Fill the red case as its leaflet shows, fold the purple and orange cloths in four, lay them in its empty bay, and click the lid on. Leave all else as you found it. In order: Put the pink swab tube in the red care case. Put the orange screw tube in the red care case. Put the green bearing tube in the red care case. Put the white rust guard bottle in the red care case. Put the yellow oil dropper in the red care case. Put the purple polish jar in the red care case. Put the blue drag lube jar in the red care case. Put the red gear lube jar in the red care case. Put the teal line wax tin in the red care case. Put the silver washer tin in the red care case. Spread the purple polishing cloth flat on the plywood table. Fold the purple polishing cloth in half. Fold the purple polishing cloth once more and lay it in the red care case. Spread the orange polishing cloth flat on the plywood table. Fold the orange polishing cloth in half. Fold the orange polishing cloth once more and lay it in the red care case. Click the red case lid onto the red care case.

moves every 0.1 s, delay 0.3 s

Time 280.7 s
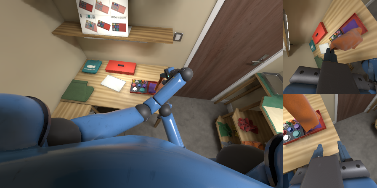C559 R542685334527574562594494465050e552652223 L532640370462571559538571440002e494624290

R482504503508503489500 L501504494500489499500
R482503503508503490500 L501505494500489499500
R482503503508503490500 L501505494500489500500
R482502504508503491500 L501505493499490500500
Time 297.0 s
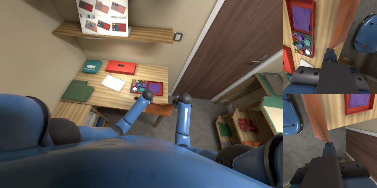C559 R567695335503597526513474596002e550652245 L507695344503596527486527405002e456650268

R502512522497500501500 L503511523497500500500
R503511523497500500500 L503511523497500501500
R503511523498500500500 L504511523497500501500
R503511522498500500500 L504511522497500500500
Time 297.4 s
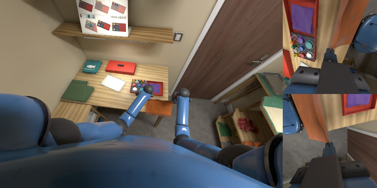C559 R568700346503598521514479597002e552650257 L508700354503598521486522403002e461646278

R503511522497500500500 L503511522498500500500
R503510520 L502510520498500500500
R502508516498500501500 L502508516498500500500
R501506511 L501505511
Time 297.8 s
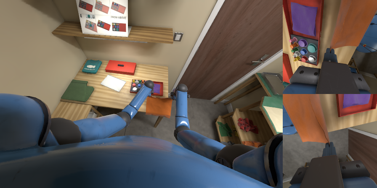C560 R570705355503599516514483598002e554646269 L510705364502599517486517402002e466640288

R501503507499500500500 L501503507499500500500
R500501503
L500499501
R500499500
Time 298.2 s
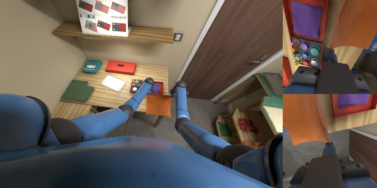C560 R571709362502599514514486598002e555642276 L510708370502599514486515402002e469635295

hold
L500500499
hold
hold
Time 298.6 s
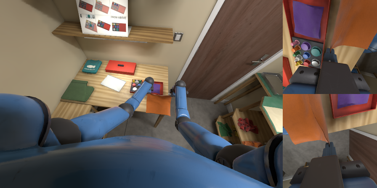C559 R571709363502599513514486598002e556642277 L511708371502599514486514402002e469635296

hold
R500500501 L500500502
R500501504 L501500504
R501501506 L501501506
R501500507 L501501507
R501501505 L501500506
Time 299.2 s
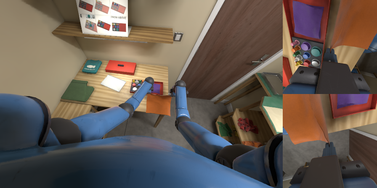C559 R571709364502599513514486598002e556641278 L511709372502599514486514402002e469634297

R500500504 L500500504
hold
R500499500
hold
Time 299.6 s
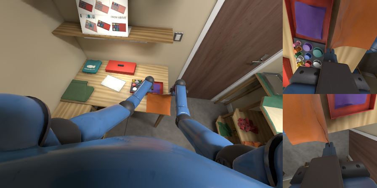C560 R571709366502599513514486598002e556640280 L511709374502599514486514402002e470632299

hold
R500500500
hold
R500500498 L500500498
R499499495501500500500 L500499495501500500500
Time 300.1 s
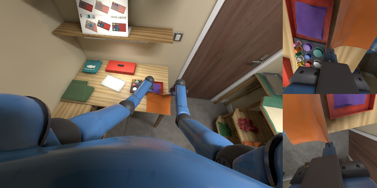C560 R571709366502599513514486598002e556640280 L511709375502599514486514402002e470632299

R499499491502500500500 L499499491502500500500
R499499487503500500500 L499499487503500500500
R499499483504500499500 L499499483504500500500
R498499481505500499500 L498500481505501499500
R498500479506500499500 L498501479506500499500
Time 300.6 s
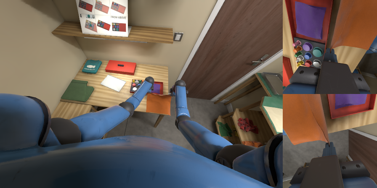C560 R571709363502599515514484598002e555643275 L511709372502599516486516402002e468636294

R498502479507500499500 L498502478507500499500
R498503479507500499500 L498502479507500499500
R498503479508500499500 L498503480508500499500
R498505480509500499500 L498505480509500499500
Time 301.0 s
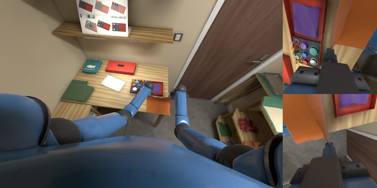C560 R570709355503597524513476596002e553649261 L510709364503597524486525404002e463644282

R498506481510500499500 L497507481510500499500
R497507482511500498500 L497508482511500498500
R497509482511500498500 L498509482511500498500
R497510483511500499500 L498510483511500498500
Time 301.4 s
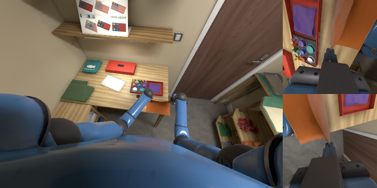C560 R569711346505593536513464592002e550652245 L509711355505593536487537408002e457649269

R498511484512500499500 L498511484512501498500
R498512485512500498500 L498512485512500499500
R498513486512500498500 L498513486512500499500
R498512487511500499500 L498513487511500498500
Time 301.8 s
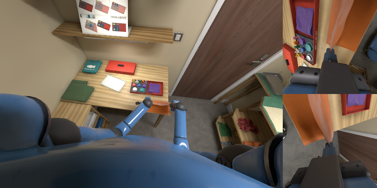C559 R568715339507586551512449585002e547653230 L508715347507585551488552415002e449652258

R499511489510500499500 L498511490509500498500
R500509492508500499500 L499508493507500499500
R500506494505500499500 L499506494505500499500
R499503497503500499500 L499504497503500500500
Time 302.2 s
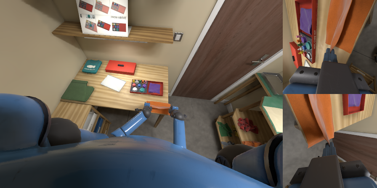C559 R567721333509576565511435575002e544652220 L507721341509575565489566426002e444653252

L500502499
hold
R500500500
hold
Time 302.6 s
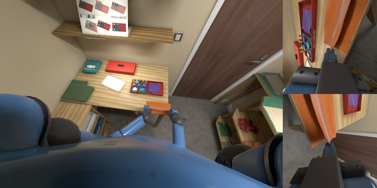C559 R567723331510571570510429570002e544651218 L507723339510571570490571430002e443653251

R500501499 L500500500501500499500
R500502499501500500500 L500501499502500499500
R500503497503500500500 L499503497503500500500
R499504496504500500500 L499505496503500500500
R499506495504500499500 L499507495504500499500
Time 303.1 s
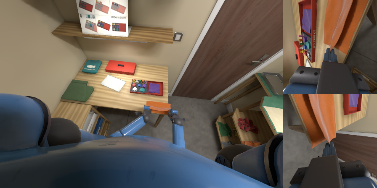C559 R567723330510571570510429570002e544651217 L507723339510570571490571431002e443653251

R499508494505500499500 L499508494505500499500
R498509493506500499500 L499509494506500500500
R499509493506500499500 L499509494506500500500
R499507494505500500500 L499507494505500499500
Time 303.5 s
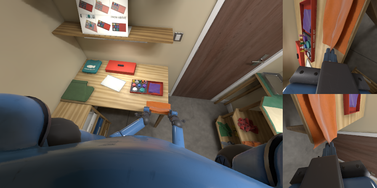C559 R567726329510567574509426566002e543651216 L507726337510566574491575435002e442653251

R499506494505500500500 L499506495504501499500
R500505495504500499500 L500505496504501499500
R500504497 L500503497
R500502499501500500500 L500502499501499500500
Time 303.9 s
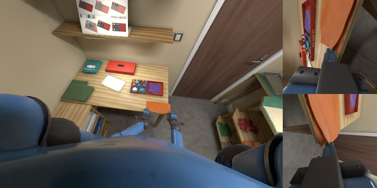C559 R566729326511560579509420560002e542650214 L506729335511560579491580441002e442653251

hold
L500500500
hold
hold
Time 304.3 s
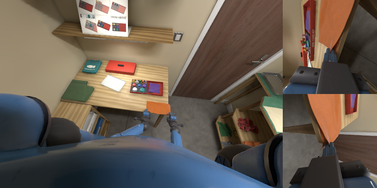C559 R566731325511558581508418557002e542650215 L506731334511557581492582443002e443653251

R500499500500500500512 L500499500500500500512
R500497499 L500498499
R499496498 L500496498
hold
R500499499
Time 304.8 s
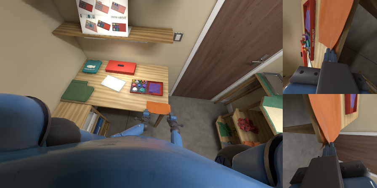C559 R566730325511558581508418557007e542650214 L506730334511557581492582443002e443653251

hold
hold
hold
hold
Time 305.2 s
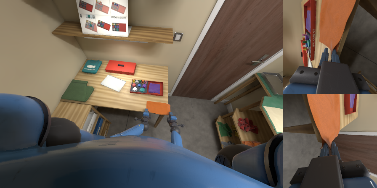C559 R566730324511558581508418557014e542650213 L506730333511557581492582443014e442653251

R499498493499500500500 L498498493
R497496486498500500500 L497497486
R497494481495502501500 L496495481498500500500
R499492481493503501504 L495492480497500500503
R502492486490506502500 L492491486495501501500
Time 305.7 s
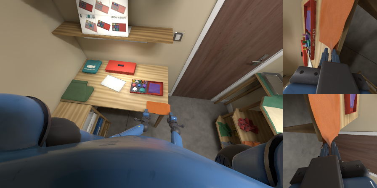C560 R566729321511559580508419559014e541649210 L505729330511557581492582443014e440653249

R504493493489509503506 L491491495494501501505
R507493498488511503500 L491490501494500501500
R508493500487512503503 L491490502494500501503
R508491500487512504500 L491490502493500501500
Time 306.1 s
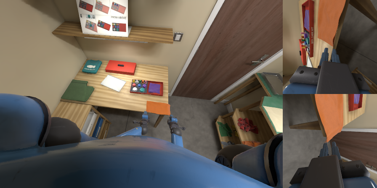C559 R566726315516570570516428568020e541648206 L503725325511563577490578438018e433652246

R507491499488511504500 L490490502493499501500
R505491498488511505500 L491489501494499501500
R505491499488511506505 L490490500494500501504
R505491499488511506500 L490490501494500501500
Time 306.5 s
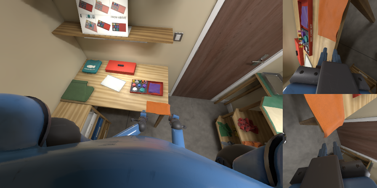C560 R569722315522583552532444576023e543649209 L498721325510571570490571430021e430652242

R505492499488511506500 L490490502494500501500
R504492499489511507500 L491489502493500501500
R504491499489511508505 L490489501493500501504
R504491499489511508500 L490490502494500501500
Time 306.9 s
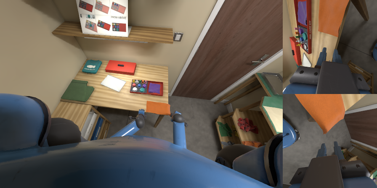C559 R572718314521592533550461578028e545651217 L494717326509577563489564424025e429651240

R503491499490511508500 L489490502494500501500
R503493498490511509500 L488490503495500501500
R502494498490511509504 L486491503495499501504
R502495498491510509500 L485492504495499501500
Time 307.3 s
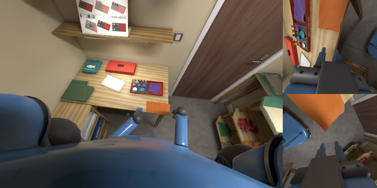C559 R573714314514598515566480572033e546652227 L490712327508583555488555418029e430651238

R502496498491510510500 L485492504496500501500
R501497497491511511500 L484492505496500500500
R501497497492511511504 L482493506496500500503
R501498497493510511500 L481493506497500501500
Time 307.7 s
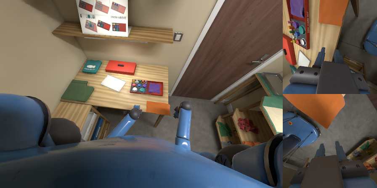C560 R574712313500600500578500562037e549653237 L483708328507587549487549414033e431651236

R500499497493510512500 L481493506497500501500
R500500498493510512500 L481494507497500501500
R500500498493510512504 L481494508497500501504
R500499498494510512500 L480494507497499500500
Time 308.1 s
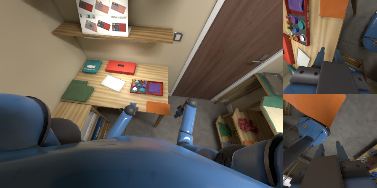C559 R574712311482598490585521548041e552652244 L475705331506590544487544411036e433651235

R500498498495510513500 L480494506497499500500
R500498498496510513500 L480493506497500501500
R500498499496510513504 L480493506497500501504
R500498499496510513500 L480494507497500501500
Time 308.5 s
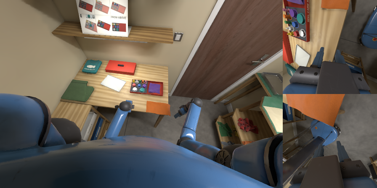C560 R574711311462591485585541532045e557651250 L466703334506592540487540409040e436651235

R500499499496510513500 L481494507497500501500
R501498500497511513500 L481494507497500501500
R501498500498511513503 L481494507497500501503
R501498500499510513500 L480494506497500501500
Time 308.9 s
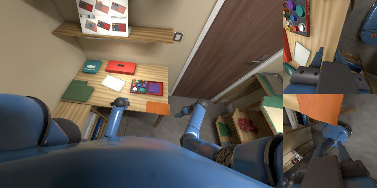C559 R574711310442581488579559516049e562650254 L458700337505593535487536408044e439652238

R500497500499510513500 L480493506497500500500
R501497500499510514500 L480493507497500500500
R501497501500510514504 L480494506497499501503
R501498501501509512500 L483494506498499501500
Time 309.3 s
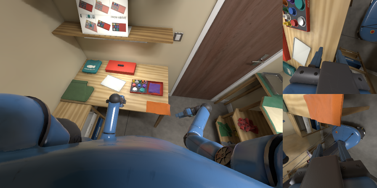C559 R575710310426567497567574502052e567648255 L449697340505595531486531406047e441652243

R501498501501508510500 L485495505498500501500
R501498500501506508500 L488496504498500501500
R501498500500504505500 L491497502
R501499500500503503500 L495498502499500500500
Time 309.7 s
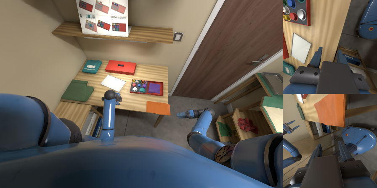C560 R575709311415552508551586495056e571647256 L442695343504596527486528405050e441653248

hold
hold
hold
B503500500
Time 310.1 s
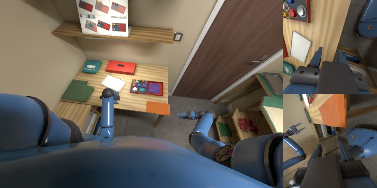C559 R575709311412547512546588493056e572647256 L439694344504597526486526404050e441653250

B509500500
B518500500
B525500500
B530500500
B532500500
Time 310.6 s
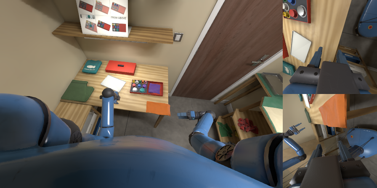C559 R576708311413547513546588493056e573647259 L439694344504596526486526405050e442653253

B531500500
B527500501
B522500501
B514500500
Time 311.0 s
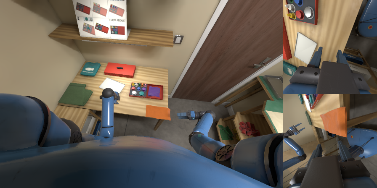C560 R575709310413547512546588493056e573647257 L439694343503597526486526404050e441653251

B506500499
hold
hold
hold
